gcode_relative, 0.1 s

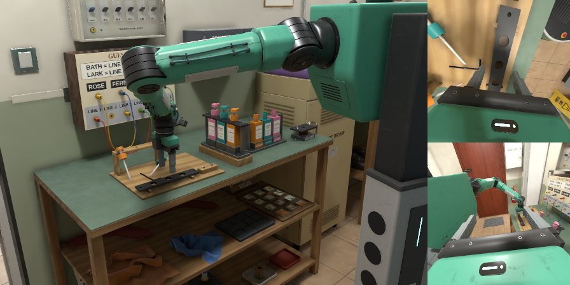R 381 -101 519, -27 96 -7, 96 27 4, 110. L 427 535 76, 0 -1 -100, -96 -29 0, 62. Base. Camera -809 821 594, 88 -33 -32, -36 -93 -2

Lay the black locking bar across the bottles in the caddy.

T2 G91 G1 X0.2 Y-0.5 Z-7.7
